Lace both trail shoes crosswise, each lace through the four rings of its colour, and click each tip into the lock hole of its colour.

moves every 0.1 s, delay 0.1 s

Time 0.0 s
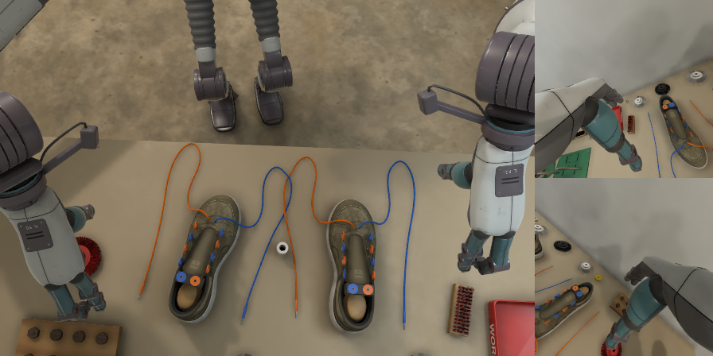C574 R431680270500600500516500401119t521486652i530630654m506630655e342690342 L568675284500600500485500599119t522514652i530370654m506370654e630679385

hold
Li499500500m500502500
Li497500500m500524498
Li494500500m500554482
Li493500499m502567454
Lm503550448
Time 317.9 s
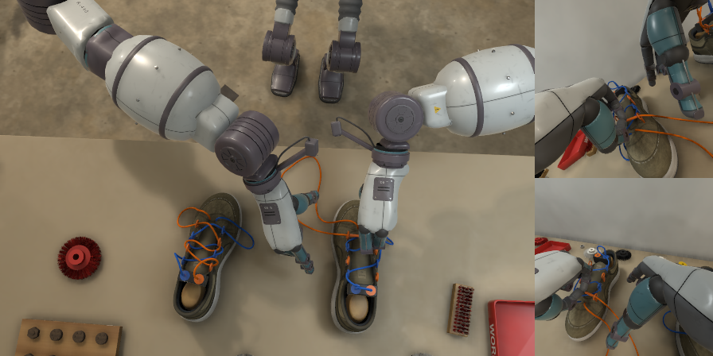C574 R519730287547588502491507401083t521488652i521628653m509555593e404676385 L546733285505592462514537592000t523451633i528435636m509444579e658679363

Rt500511501i500489501 L507497499
Rt501510501i500489500 L508496498
R501499500499500501500i500490499 L508495498501500501500
R504495499496501501500t500502499i500490500 L507495497503499504500
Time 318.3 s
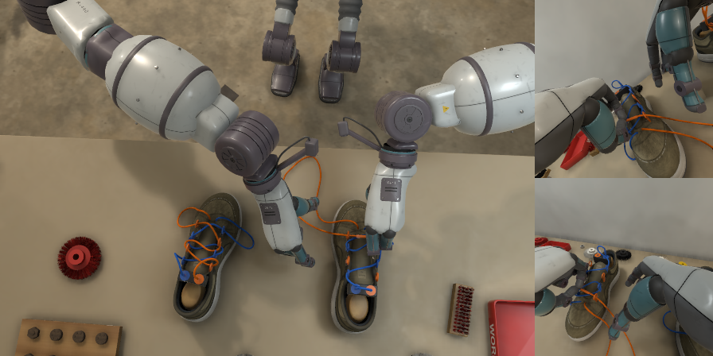C574 R519730287547588502491507401063t522502656i522614655m509555593e404676385 L549731284505592462514537592000t523451633i528435636m509444579e660679365

R507489499493502502500t500501498i500490500 L504494496506498507500
R510485499491502503500t500504499i500489500e502496499 L501494494509498510500e503497504
R512483498489502504500t500508499i500489500e507489497 L499494493510498512500
R512483498488502504500t499510500i500489500 L499494493510497512500
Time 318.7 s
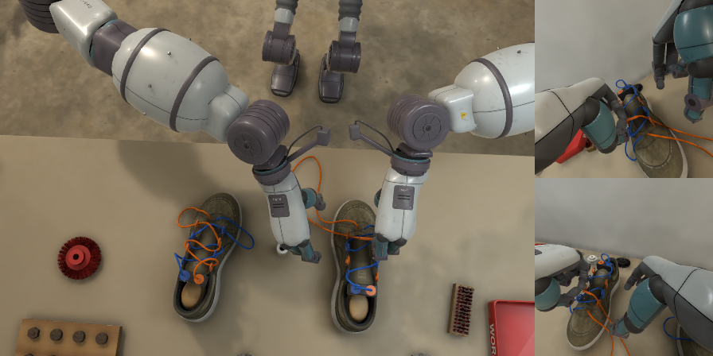C574 R522725286544589491489495401052t522505654i522601655m509555593e405675384 L550729282495596472508528596000t523451633i528435636m509444579e663679367

R513481498488503504500t499511500i500489500 L499493494510497513500
R513483498489503503500t500511500i501489500 L499495494511497513500
R513482497488502503500t500510500i501489500 L499494493511497513500
R512484497488502504500t500510500i501489500 L499495493510498512500
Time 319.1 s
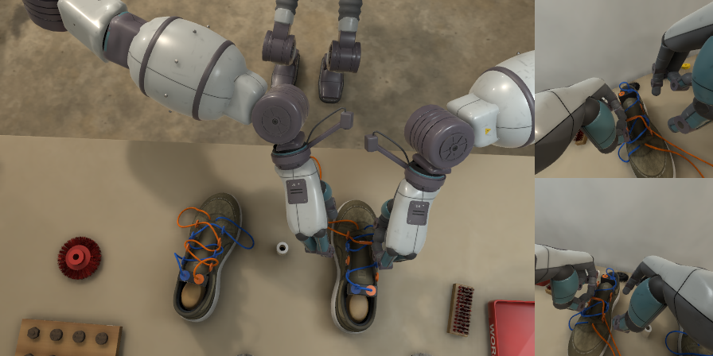C574 R527718285539589475486479403035t521516653i522589655m509555593e408670382 L548726281480597485500515599000t523451633i528435636m509444579e664680368

R513486498489502503500t500510500i501489500 L499495494509498511500
R513493497492502502500t500511500i501495500 L499496496507498509500
R512501496496502501500t500511500i500496500 L499498497504499506500
R512507496498501501500t500511500i500498500e512502491
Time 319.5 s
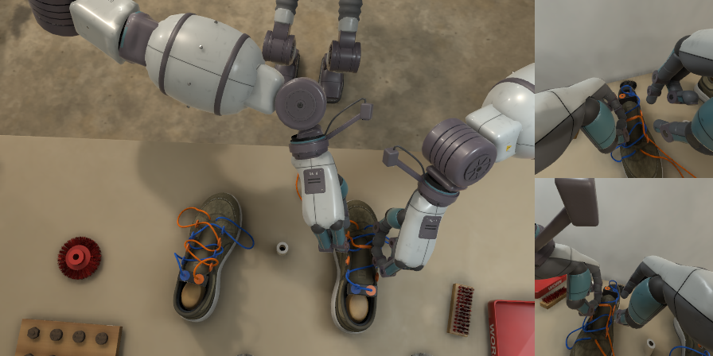C574 R532712283533585460484463408016t521530653i524577655m509555593e413670379 L547724279464593499496500600000t523451633i528435636m509444579e665681368

R512510496t500501500e511501492 Le501497501
R509509496t500505498i501492498m500499498
R506505498t500502500i500499500m500499500
R503502499t500505500i500501500
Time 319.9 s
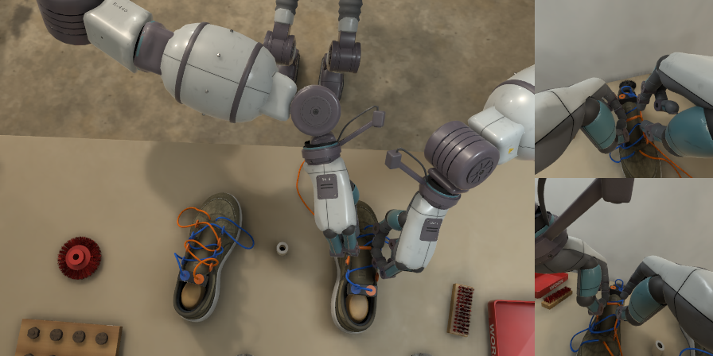C574 R537716281533585459484462409008t521536653i524574655m509555593e417670376 L547724278463593499496499600000t523451633i528435636m509444579e665681368

hold
R500500500t500502499i500498499
Rt501507498i501492498m500500497
Rt500501500i500500501m500501500
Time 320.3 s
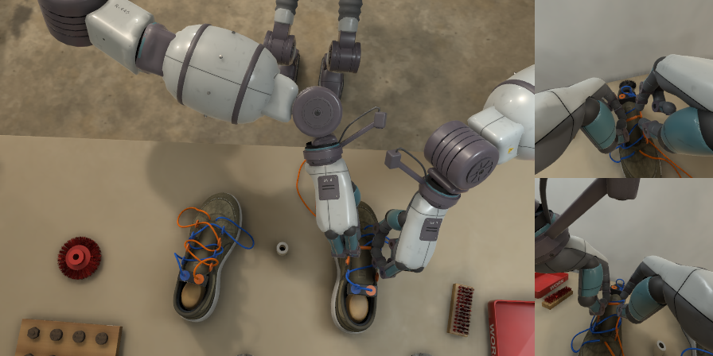C574 R537716281533585459484462409003t521540653i524574654m509554593e418671375 L547724278463593499496499600000t523451633i528435636m509444579e665681368

Rt500506499i500497499m500500498
Rt499497501i499506501m500500502
hold
hold
